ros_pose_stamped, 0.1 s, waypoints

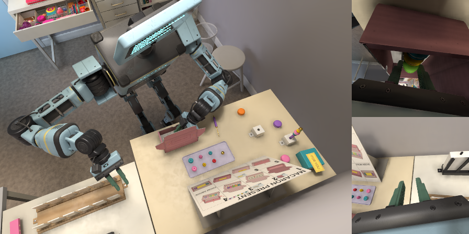R 531 -380 961, 73 1 -68, 0 -100 -2, 28. L 426 -46 785, -9 -68 -73, 96 -26 12, 37. Base. Camera 800 -257 1752, -42 24 -87, 58 81 -6
right_pose: {position: {x: 0.5311, y: -0.3800, z: 0.9606}, orientation: {x: -0.916, y: 0.004, z: -0.401, w: 0.010}}
right_gripper: {position: 0.0278}
left_pose: {position: {x: 0.4261, y: -0.0462, z: 0.7850}, orientation: {x: 0.752, y: 0.548, z: -0.254, w: 0.265}}
left_gripper: {position: 0.0365}
base: {forward: 0.0000, left: 0.0000, turn_left: 0.000}

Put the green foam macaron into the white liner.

right_pose: {position: {x: 0.5311, y: -0.3790, z: 0.9606}, orientation: {x: -0.916, y: 0.004, z: -0.401, w: 0.009}}
left_pose: {position: {x: 0.4261, y: -0.0467, z: 0.7818}, orientation: {x: 0.755, y: 0.545, z: -0.254, w: 0.264}}
left_gripper: {position: 0.0359}
base: {forward: 0.0003, left: 0.0005, turn_left: 0.000}
